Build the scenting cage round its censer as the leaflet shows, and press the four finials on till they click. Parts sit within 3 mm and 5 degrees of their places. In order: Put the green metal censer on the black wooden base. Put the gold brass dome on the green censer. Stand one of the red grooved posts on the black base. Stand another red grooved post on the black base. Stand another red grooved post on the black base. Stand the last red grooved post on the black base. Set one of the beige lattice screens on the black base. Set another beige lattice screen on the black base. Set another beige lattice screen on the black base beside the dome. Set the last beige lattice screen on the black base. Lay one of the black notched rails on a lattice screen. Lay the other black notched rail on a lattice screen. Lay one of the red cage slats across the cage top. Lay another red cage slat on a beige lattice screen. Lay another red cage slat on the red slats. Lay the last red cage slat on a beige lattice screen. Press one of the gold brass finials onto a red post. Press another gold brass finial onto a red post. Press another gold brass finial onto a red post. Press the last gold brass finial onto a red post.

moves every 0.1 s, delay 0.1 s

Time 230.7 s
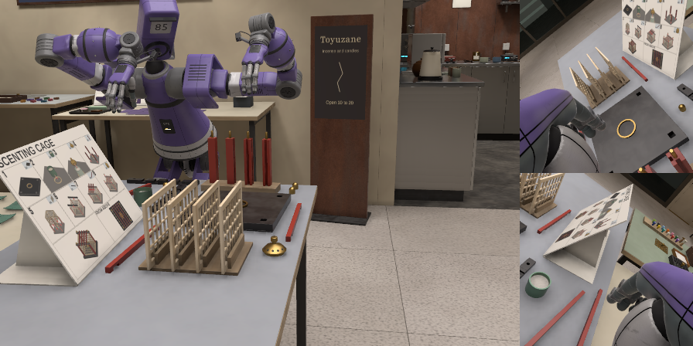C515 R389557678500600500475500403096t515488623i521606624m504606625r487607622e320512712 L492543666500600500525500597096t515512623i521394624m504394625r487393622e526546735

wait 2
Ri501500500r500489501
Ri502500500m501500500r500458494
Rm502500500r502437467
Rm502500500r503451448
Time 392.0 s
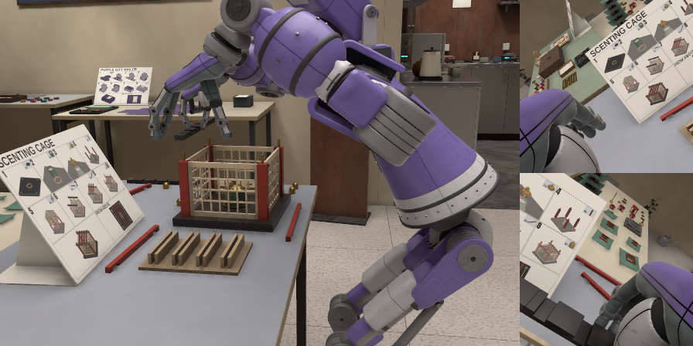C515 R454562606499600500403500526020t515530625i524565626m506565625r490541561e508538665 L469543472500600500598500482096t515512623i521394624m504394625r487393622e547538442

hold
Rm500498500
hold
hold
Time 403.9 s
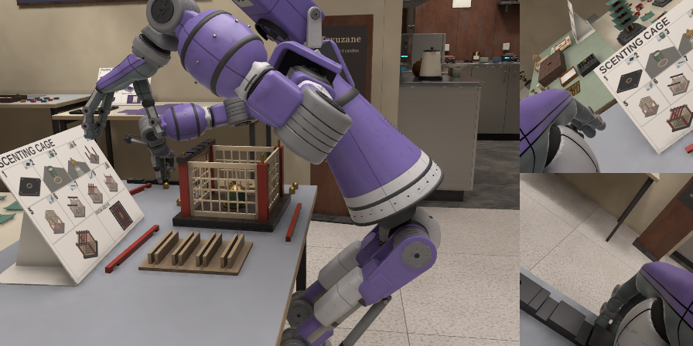C515 R414621683500600500520500598021t515529624i523565625m506565625r490540563e483561670 L439543478500600500598500482096t515512623i521394624m504394625r487393622e518538448

R504471492500494500500i500499500
R507467486500489500500
R510468479500484500500
R512472475500482500500
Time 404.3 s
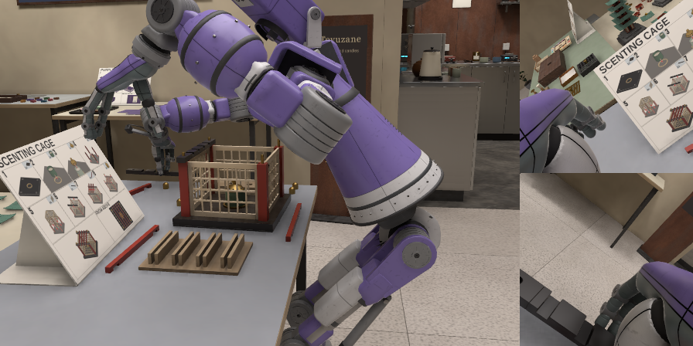C515 R416609678500600500509500600021t515529624i524566625m506565625r490541561e487557676 L439544478500600500598500482096t515512623i521394624m504394625r487393622e518538448

R513475474500481499500e511489514
R513475474500481499500
R512476475500481499500
R513477474499480499500
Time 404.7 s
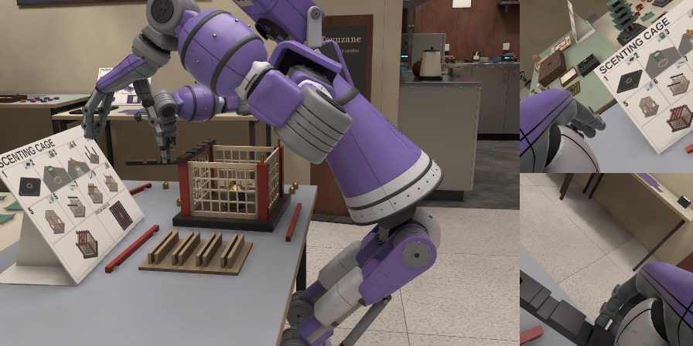C515 R421598668500600501483499598021t515529624i524565625m506565625r490541561e491553681 L439543478500600500598500482096t515512623i521394624m504394625r487393622e518538448

R512476474499480500500
R512475474500481500500
R512475473500481499500
R513475474500481499500e503482507
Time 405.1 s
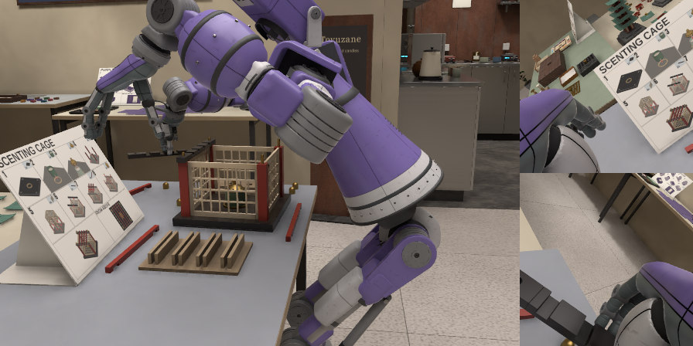C515 R426587655500600501453499588021t515529624i524565625m506565625r490541561e493550683 L439544478500600500598500482096t515512623i521394624m504394625r487393622e518538448

R513475474499481500500e503478507
R513475474499480500500e502481505
R513476474499480499500e502487504
R512476474500480499500e500484502
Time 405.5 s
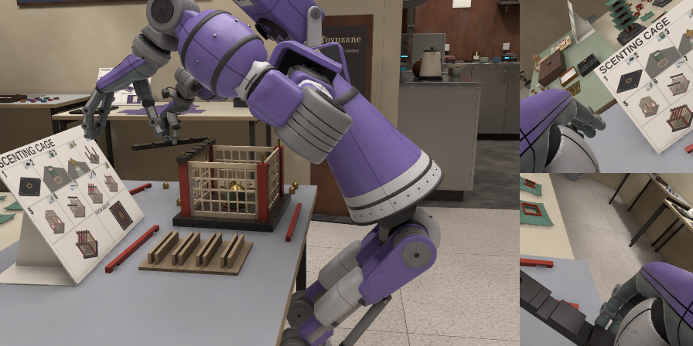C515 R431577645500600500430500572021t515529624i524565625m506565625r490541561e494543685 L439544478500600500598500482096t515512623i521394624m504394625r487393622e518538448

R512475474500481500500e500479502
R513475473500481500500e499481501
R513476474499481499500
R512476474499481499500
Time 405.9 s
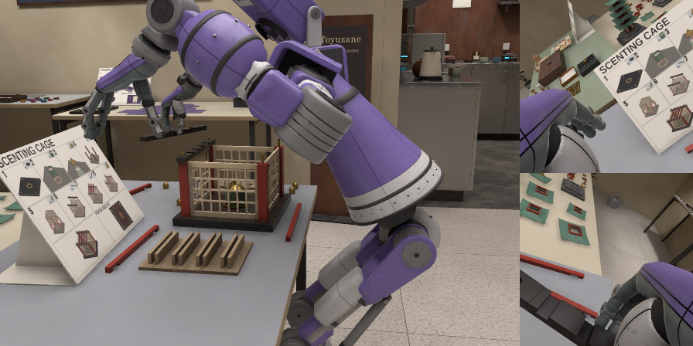C515 R436567634500600500414500550021t515529624i524565625m506565625r490541561e494536686 L439543478500600500598500482096t515512623i521394624m504394625r487393622e518538448

R512476475500481500500
R511478476500482500500
R509482481500486500500
R506488488500491499500
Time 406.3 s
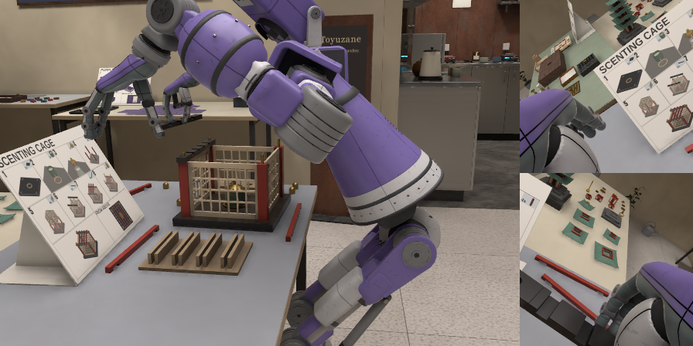C515 R440558624500600500404500528021t515529624i524565625m506565625r490541561e492532684 L439544478500600500598500482096t515512623i521394624m504394625r487393622e518538448

R503493494499495500500
hold
hold
hold
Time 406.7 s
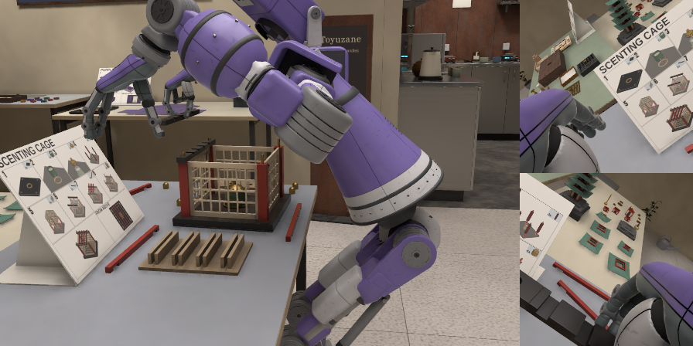C515 R441556622500600500403500523021t515529624i524565625m506565625r490541561e492531684 L439543478500600500598500482096t515512623i521394624m504394625r487393622e518538448

B497501500
B489503500
B476506500
B464509500
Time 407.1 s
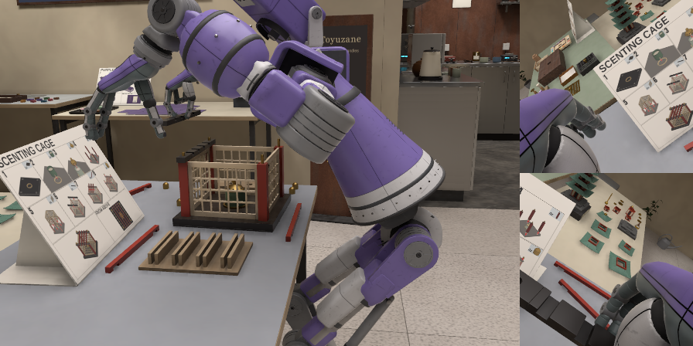C515 R446557620500600499403500523021t515529624i524565625m506565625r490541561e496531682 L444544476500600500598500482096t515512623i521394624m504394625r487393622e522538446

B453512501
B444514501
B437516501
B435517500
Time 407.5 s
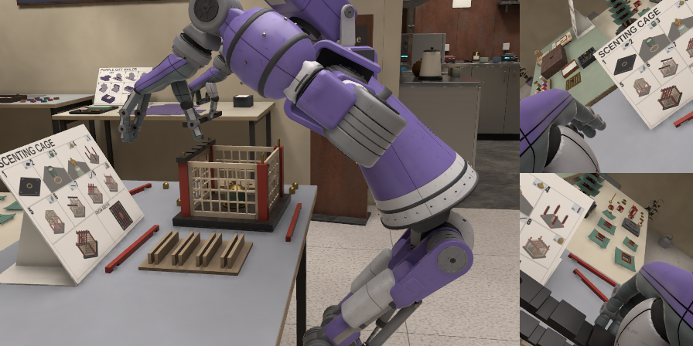C515 R465557611500600500403500523021t515529624i524565625m506565625r490541561e516531673 L463544467500600500598500483096t515512623i521394624m504394625r487393622e543538437

B434517501
B437516501
B441515501
B447514500
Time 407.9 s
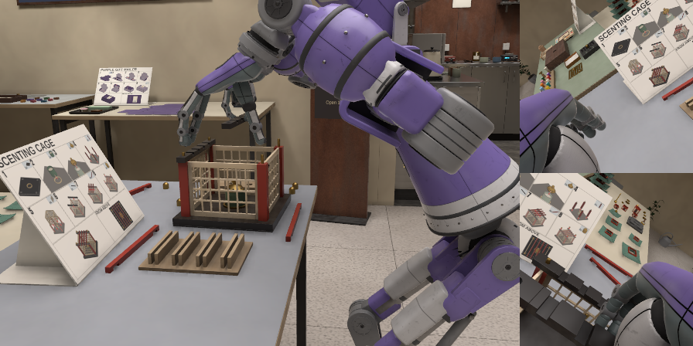C515 R490556600499600500403500523021t515529624i524565625m506565625r490541561e540531662 L488543455500600500599500483096t515512623i521394624m504394625r487393622e567538425

B454512500
B466509500
B478505501
R497502501500500499500
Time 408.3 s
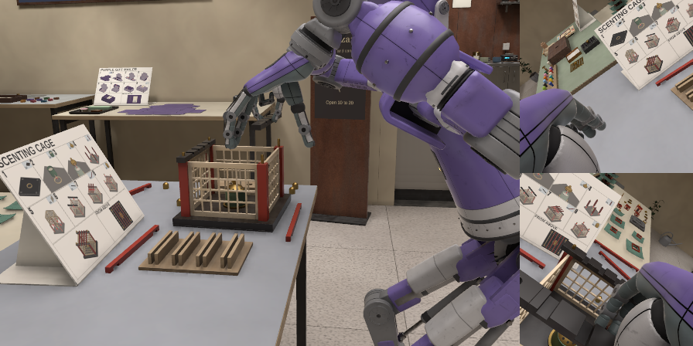C515 R505556593499600500403499523021t515529624i524565625m506565625r490541561e555531655 L503543448500600500599500483096t515512623i521394624m504394625r487393622e582538419

hold
hold
hold
hold
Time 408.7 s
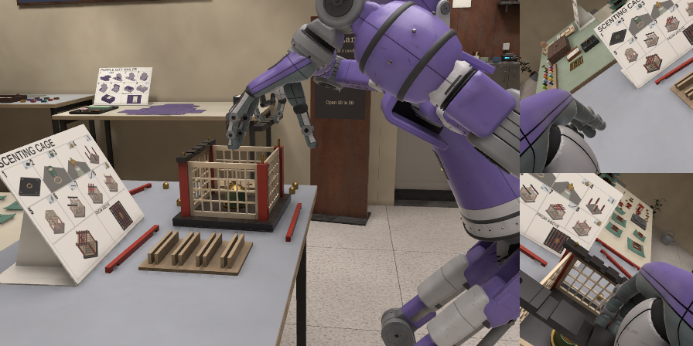C515 R504557593500600500403500523021t515529624i524565625m506565625r490541561e554531655 L503544449500600500599500483096t515512623i521394624m504394625r487393622e582538419

hold
hold
hold
R500507500
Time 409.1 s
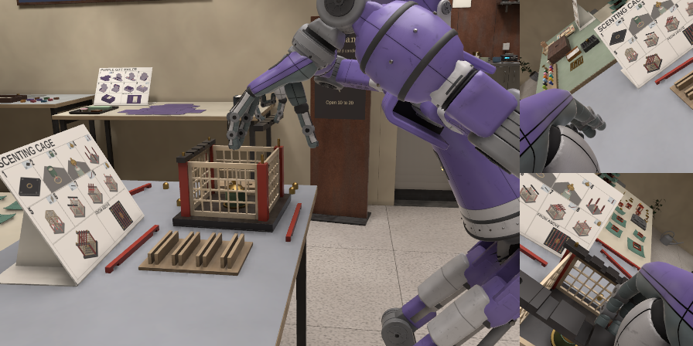C515 R504557593500600500403500523021t515529624i524565625m506565625r490541561e555531655 L503543449500600500599500483096t515512623i521394624m504394625r487393622e582538419

R501514500
R501523501
R500527502
R500524502500501500500
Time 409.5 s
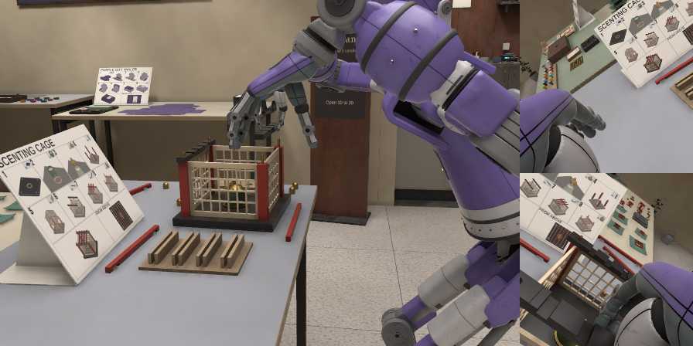C515 R505565593500600500403500523021t515529624i524565625m506565625r490541561e556536656 L503543449500600500599500483096t515512623i521394624m504394625r487393622e582538419

R501518501
R501509500
R500503500
hold
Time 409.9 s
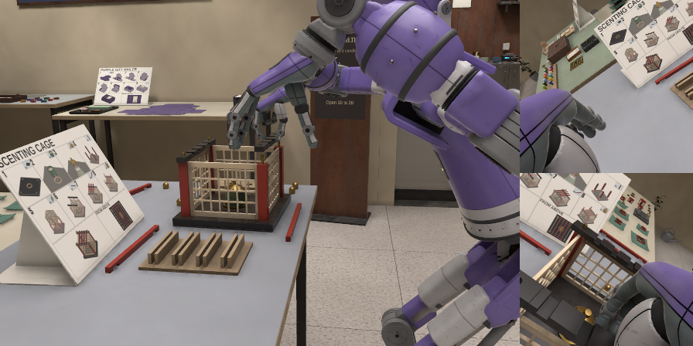C515 R505570593500600500403500524021t515529624i524565625m506565625r490541561e557538656 L503543448500600500599500483096t515512623i521394624m504394625r487393622e582538419

hold
R501501500501499500500
R501502499501499501500
R501503499501498501500
R501503499501498501500
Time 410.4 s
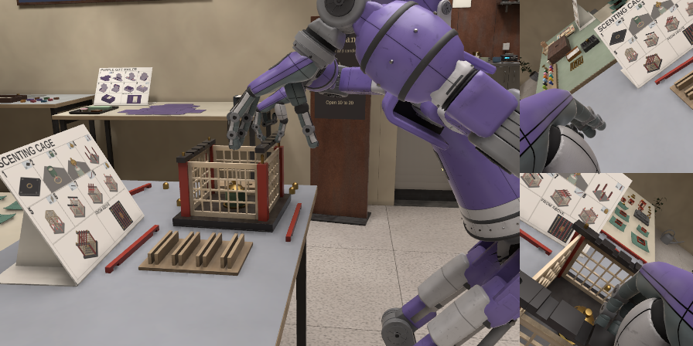C515 R505571593499600501402499522021t515529624i524565625m506565625r490541561e557539656 L503543448500600500599500483096t515512623i521394624m504394625r487393622e582538419

hold
hold
hold
R500502500
R500505500500501500500
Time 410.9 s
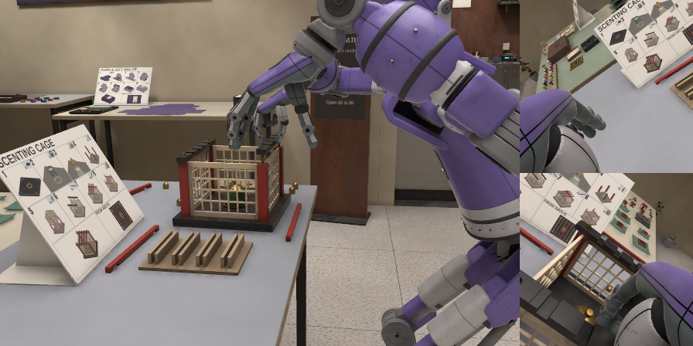C515 R505571593499600502402498521021t515529624i524565625m506565625r490541561e557539656 L503543448500600500599500483096t515512623i521394624m504394625r487393622e582538419

R500507500
R499506500
hold
R500501500
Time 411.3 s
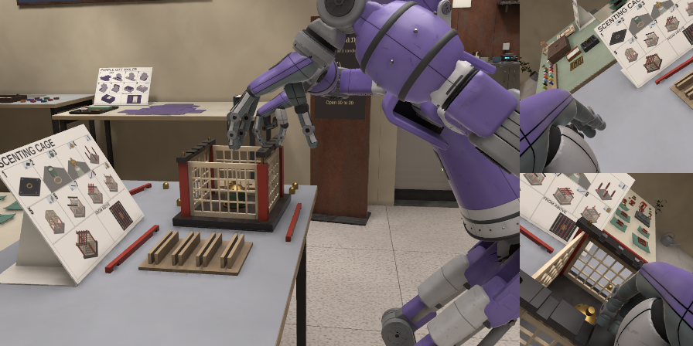C515 R505573593499600502402499522021t515529624i524565625m506565625r490541561e557540656 L503543449500600500599500483096t515512623i521394624m504394625r487393622e582538419

hold
hold
R500505500
R501509500500499500500
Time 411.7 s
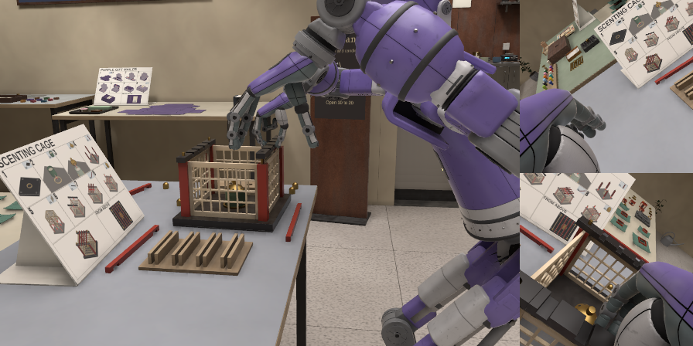C515 R505575593499600502402499522021t515529624i524565625m506565625r490541561e557541656 L503543448500600500599500483096t515512623i521394624m504394625r487393622e582538419

R501511500
R500509500
hold
R500502500
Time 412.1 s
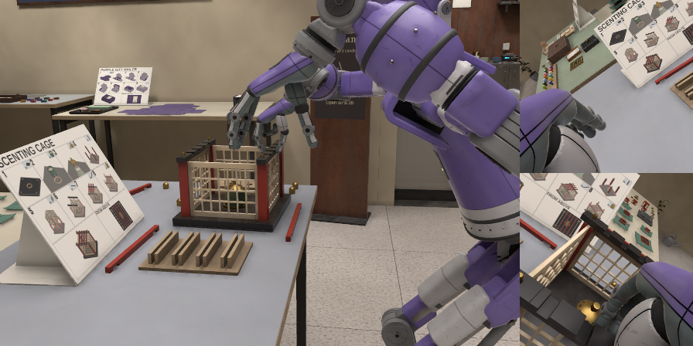C515 R505578593499600502402499521021t515529624i524565625m506565625r490541561e558543657 L503543449500600500599500483096t515512623i521394624m504394625r487393622e582538419

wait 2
Rt500501500m500498500
R500500500t500499500i500499500m500499500
Ri500501500m500501500
Rt500499500i500502500m500502500
Rt500498500i500503500m500503500
Rt500497500i500504500m500503500
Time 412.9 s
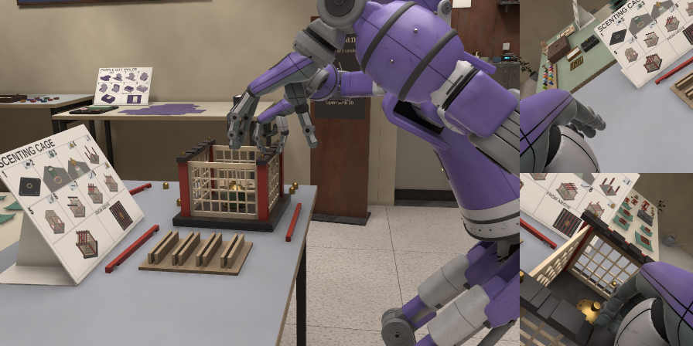C515 R505578593499600502402499521026t515526624i524568625m506567626r490541561e558543657 L503543449500600500599500483096t515512623i521394624m504394625r487393622e582538419

Rt500495500i500504500m500506500r500500502
Ri500503500r500500503
Rt500497500i500502500r500500504
hold
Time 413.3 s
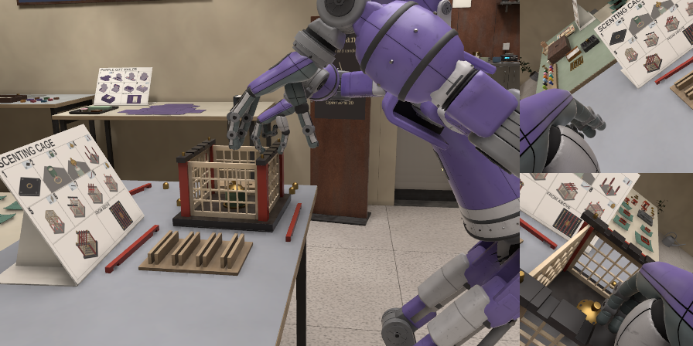C515 R505578593499600502402499521035t515522624i524571625m506572626r490540564e558543657 L503543449500600500599500483096t515512623i521394624m504394625r487393622e582538419

hold
hold
R500496500r500500501
R500490500e499491501
R500482500499500500500
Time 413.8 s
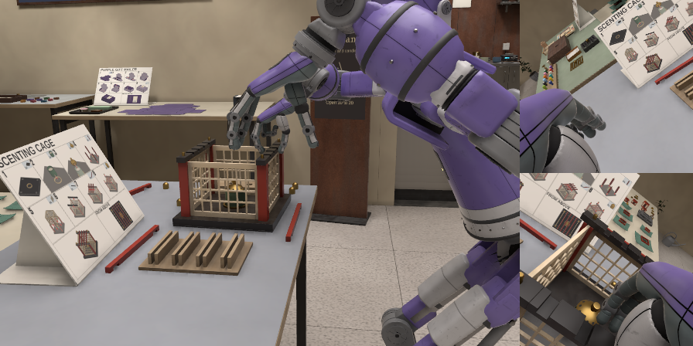C515 R505575593499600502402498521036t515522624i524572625m506573626r490540566e558541657 L503544449500600500599500483096t515512623i521394624m504394625r487393622e582538419

R500477500499500499500
R500475501499500499500
R500479500
R500487500
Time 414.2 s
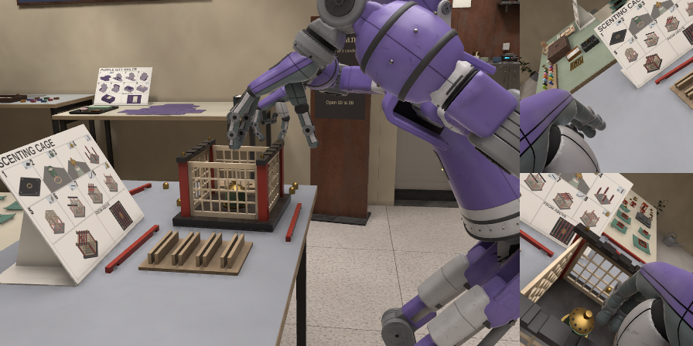C515 R505566593500600500402499521036t515521624i524572625m506573626r490541566e557537657 L503543449500600500599500483096t515512623i521394624m504394625r487393622e582538419

hold
R499499500
hold
R500500500
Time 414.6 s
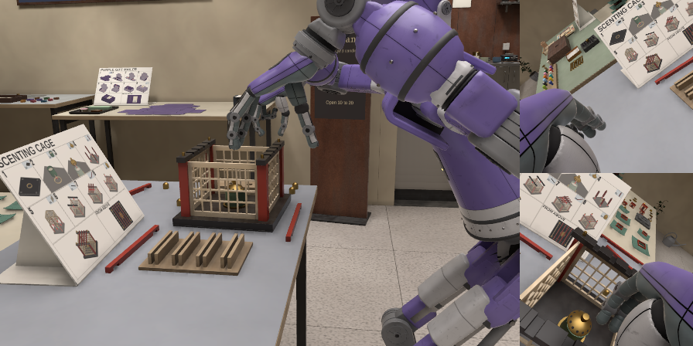C515 R505565593500600500402500521036t515521624i524572625m506573626r490541566e557536656 L503543449500600500599500483096t515512623i521394624m504394625r487393622e582538419

L500501500
R500501500e502497501 Le503497500
Re503494501 L500501500e505493500
Re504492501 Le507490500
Re505492501 Le509488500
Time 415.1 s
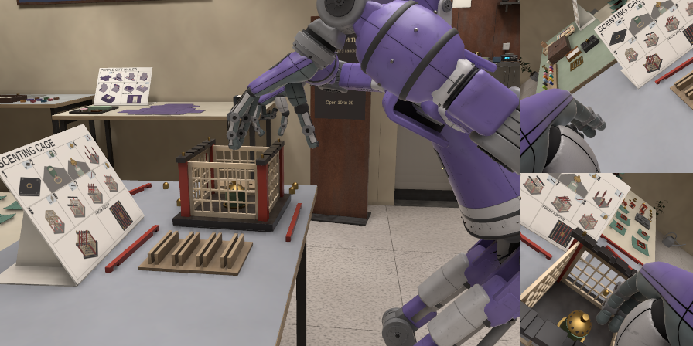C515 R505565593500600500402500521036t515521624i524572625m506573626r490541566e557534657 L503544449500600500599500483096t515512623i521394624m504394625r487393622e584536419

Re506490501 Le510486500
Re506488501 Le510484500
R500502500500500499500e506489501 Le509485500
R500500500e506488500 Le509484500
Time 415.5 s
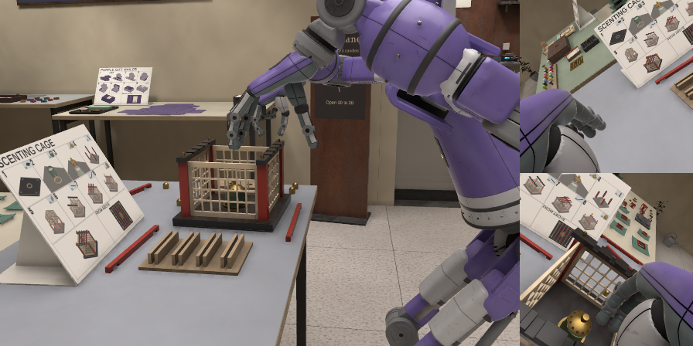C515 R505566593500600500402500521036t515521624i524572625m506573626r490541566e560529657 L503544449500600500599500483096t515512623i521394624m504394625r487393622e588530419

Re506488500 L500499500e508484500
Re506491500 Le507487500
R501500500 L500499500
R500498500
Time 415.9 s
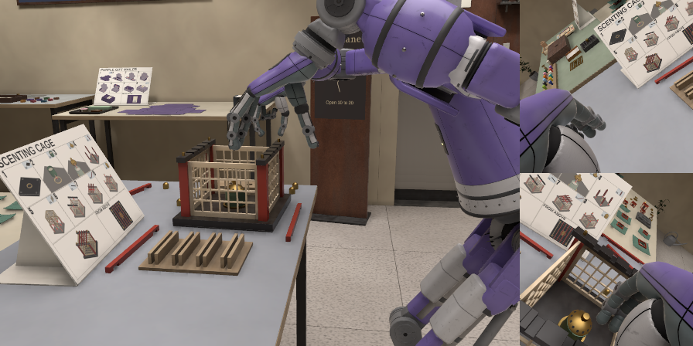C515 R505565593500600500402500521036t515521624i524572625m506573626r490541566e562525656 L503544449500600500599500483096t515512623i521394624m504394625r487393622e590524419

R500500500 L500500500
hold
hold
R506495492t500504500i500496500m500494499
R513493483
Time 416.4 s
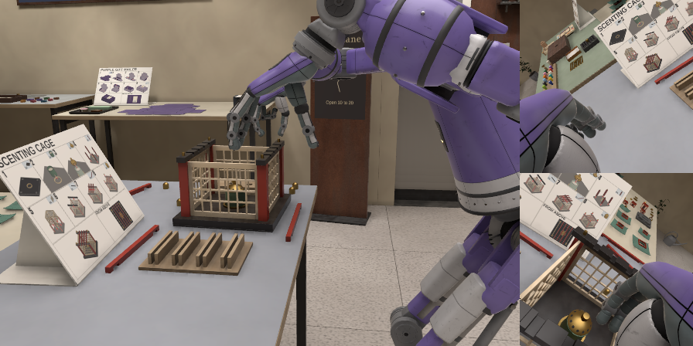C515 R506565592500600500402500521034t515522624i524571625m506571625r490541566e561526656 L503544449500600500599500483096t515512623i521394624m504394625r487393622e590525419

R522493470500499501500t500504500i500496500m500495500e481497485
R527499463500498501500t500499500i500501500m500501500e475500479
R527513464t500503500i500499500m500499500r500500498e475509475
R522532471t500501500m500499500r500499500e481521477
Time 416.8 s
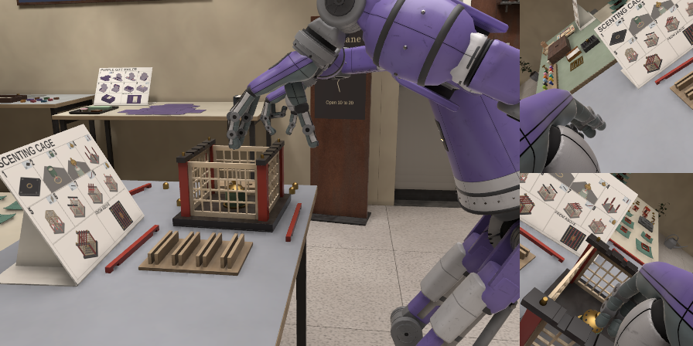C515 R515565579499600500402499519028t515525624i524569625m506568625r490541566e552527648 L503544448500600500599500483096t515512623i521394624m504394625r487393622e590524419

R513545482i500499500m500499500e494529487
R507555491499499499500t500503500i500498500m500498500r500500498e505532494
R502558497t500501500i500500501m500499500r500501500e511531500
R500557500t500503500i500499500m500498500r500501499e512528500
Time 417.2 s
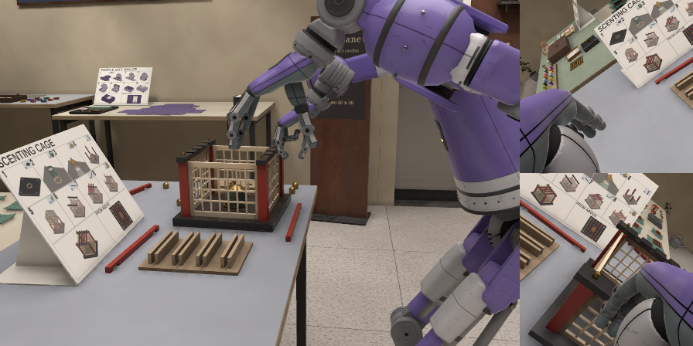C515 R519583574500600500402500519023t515528624i524567625m506566625r490540565e552539645 L503544449500600500599500483096t515512623i521394624m504394625r487393622e590524419

R500556501500500501500t500499500m500501500r500500502e512526499
R500554501e511524498
R500542501e509518497
R500530500e506513498
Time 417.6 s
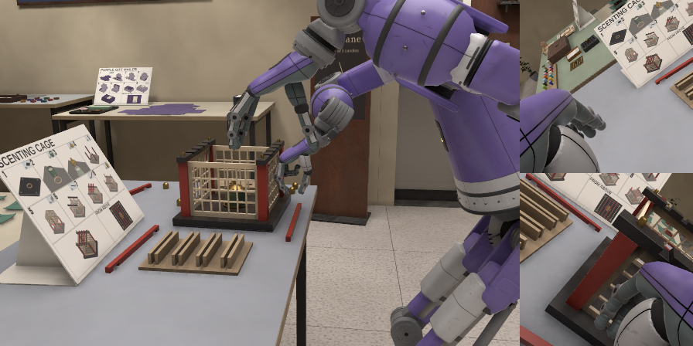C515 R519605574500600500402500519023t515527624i524566625m506566625r490540566e556548644 L503544449500600500599500483096t515512623i521394624m504394625r487393622e590524419

R500515500
hold
hold
hold
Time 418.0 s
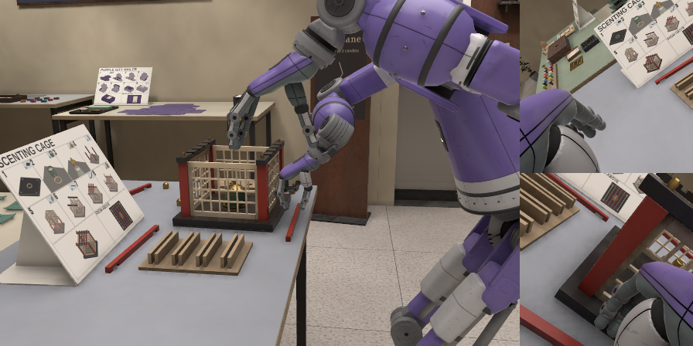C515 R519611574499600500402499519024t515527624i524566625m506566625r490540566e557550643 L503543449500600500599500483096t515512623i521394624m504394625r487393622e590524419

hold
hold
R499499500
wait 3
R500510500
R500520500
